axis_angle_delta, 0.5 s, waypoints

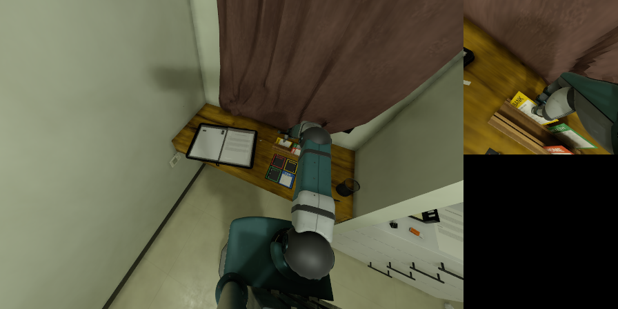R 776 -93 877, 0 12 -99, 95 -32 -4, 0, tips 15 39 124, 21 51 126, 4 52 126. Base. Camera 11 183 1734, 56 8 -82, 14 -99 0

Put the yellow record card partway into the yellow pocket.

position: -5.2 1.3 4.0; rotation: 0.57 0.27 -0.77 8.3; thumb: 0.1 0.8 -0.2; index: -0.1 -0.5 -0.2; middle: 0.0 -0.3 -0.2
base: 0.0 0.0 0.0
